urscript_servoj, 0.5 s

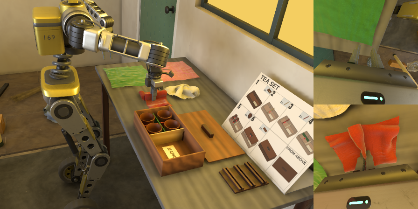R joints 81 30 -114 99 -104 63 69, 399 -113 16, 0 0 -100, 9 -100 0, 5. L joints 88 83 -120 142 64 -71 -25, 241 284 86, 0 0 -100, -100 -4 0, 32. Torso joints 435. Base. Camera -58 -1337 803, 31 79 -53, 94 -32 7
servoj([1.4112, 0.5177, -1.9933, 1.7346, -1.8148, 1.1069, 1.2115]) # right
rq_move(243) # right
servoj([1.5337, 1.4551, -2.0891, 2.4711, 1.1152, -1.2397, -0.4371]) # left
rq_move(182) # left
set_torso([0.435])
set_base([0.000, 0.000, 0.0000])

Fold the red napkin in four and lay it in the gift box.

servoj([1.4564, 0.5372, -1.9688, 1.7802, -1.7773, 1.1535, 1.2172]) # right
rq_move(253) # right
servoj([1.5334, 1.4550, -2.0895, 2.4709, 1.1144, -1.2392, -0.4368]) # left
set_base([0.000, 0.000, 0.0001])
